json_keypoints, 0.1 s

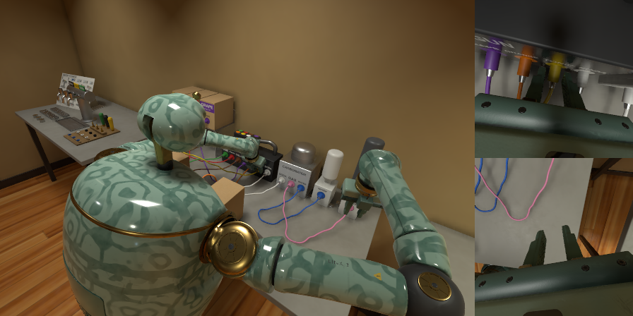R 491 -394 236, 24 9 -97, 33 -94 0, 28. L 725 90 61, 52 1 -86, 1 -100 -1, 29. Base. Camera -162 -416 732, 70 50 -51, 61 -79 4
{"right": {"points": [461.8, -404.3, 352.4, 482.9, -371.2, 236.4, 499.1, -416.7, 236.4]}, "left": {"points": [663.1, 89.1, 164.0, 725.5, 65.9, 61.3, 725.1, 114.4, 61.5]}, "base": [0.0, 0.0, 0.000]}

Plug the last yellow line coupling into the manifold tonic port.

{"right": {"points": [461.6, -404.3, 352.5, 482.8, -371.1, 236.6, 498.9, -416.6, 236.6]}, "left": {"points": [661.5, 89.7, 166.8, 723.9, 66.5, 64.1, 723.5, 115.0, 64.3]}, "base": [0.3, 0.0, 0.000]}
